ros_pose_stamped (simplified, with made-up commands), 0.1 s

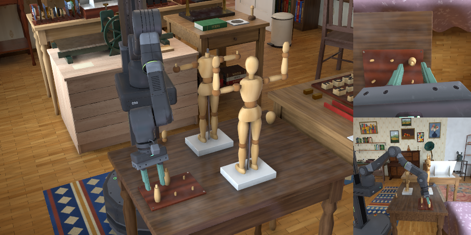R 780 -98 810, 25 7 -97, 26 -97 0, 42. Base. Camera 1894 -256 1638, -87 19 -46, 24 97 -5
pose: {position: {x: 0.7803, y: -0.0978, z: 0.8100}, orientation: {x: -0.983, y: -0.130, z: -0.130, w: 0.019}}
gripper: {position: 0.0424}
base: {forward: 0.0000, left: 0.0000, turn_left: 0.000}

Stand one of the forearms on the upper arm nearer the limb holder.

pose: {position: {x: 0.7848, y: -0.0962, z: 0.7925}, orientation: {x: -0.983, y: -0.131, z: -0.128, w: 0.015}}
base: {forward: 0.0000, left: -0.0002, turn_left: 0.000}
